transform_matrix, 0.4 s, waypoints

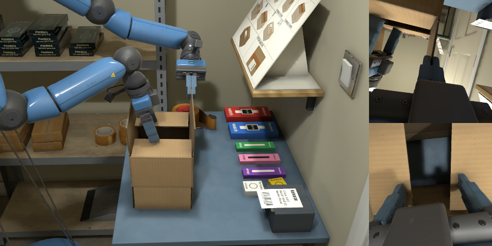R 529 4 210, 26 2 -97, 7 -100 0, 94. L 649 106 268, -4 -91 -42, 100 -3 -4, 3. Base. Camera 569 -975 834, 5 85 -53, 100 -5 1
right matrix: 0.963 0.072 0.259 0.529 0.071 -0.997 0.015 0.004 0.260 0.004 -0.966 0.210; gripper: 0.094
left matrix: -0.023 0.999 -0.039 0.649 0.421 -0.025 -0.907 0.106 -0.907 -0.038 -0.420 0.268; gripper: 0.003
base: 0.000 0.000 0.000

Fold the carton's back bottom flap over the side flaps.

right matrix: 0.963 0.075 0.257 0.529 0.073 -0.997 0.017 0.004 0.258 0.002 -0.966 0.208
left matrix: 0.230 0.970 0.079 0.630 0.416 -0.025 -0.909 0.108 -0.880 0.241 -0.410 0.265; gripper: 0.000
